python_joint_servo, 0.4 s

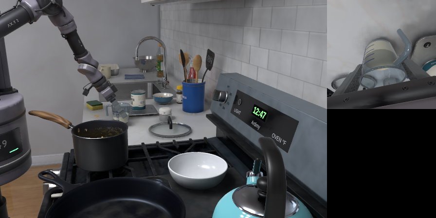R joints -83 55 98 -100 19 118, 174 582 979, 33 41 -85, -78 62 0, 86. Torso joints 302. Camera 1148 -543 1424, -53 80 -28, 84 55 -1
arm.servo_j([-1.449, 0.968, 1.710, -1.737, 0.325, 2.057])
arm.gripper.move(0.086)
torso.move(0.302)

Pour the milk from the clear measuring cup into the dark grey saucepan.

arm.servo_j([-1.433, 0.744, 1.856, -1.438, 0.389, 1.809])
arm.gripper.move(0.076)
